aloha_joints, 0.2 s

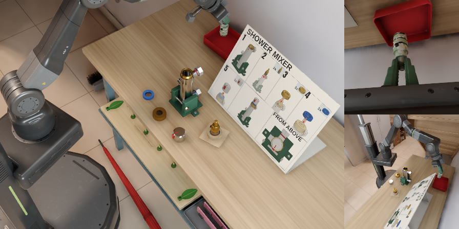R joints 22 50 51 0 46 0, 744 -353 173, 51 -21 -84, 38 92 0, 11. Torso joints 401. Camera -406 -968 1368, 47 35 -81, 60 -80 0
[0.390, 0.872, 0.886, -0.003, 0.799, 0.001, 0.10, 0.401]

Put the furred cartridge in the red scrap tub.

[0.372, 0.960, 0.814, -0.004, 0.775, 0.004, 0.00, 0.402]
